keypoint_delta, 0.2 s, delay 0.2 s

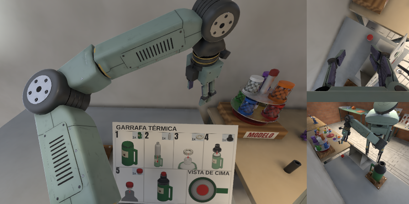R 157 237 386, 17 92 36, 47 25 -85, 69. Base. Camera 574, 0 59 81, 100 0 0

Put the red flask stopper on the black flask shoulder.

R598553543446539414504497457
